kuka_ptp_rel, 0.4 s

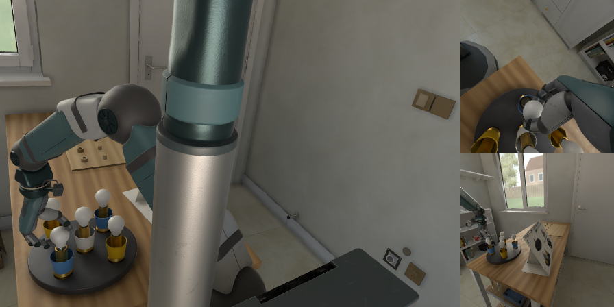R joints -25 38 90 53 -69, 535 189 160, 3 -60 -80, -6 79 -60, 38, tips 15 19 125, 22 72 126, 4 72 125. Torso joints 614. Base. Camera -235 280 796, 71 -55 -44, -55 -82 14

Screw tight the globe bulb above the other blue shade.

PTP_REL {A1 3.16, A2 1.83, A3 -3.19, A4 1.34, A5 44.67}
GRIP(23.1)
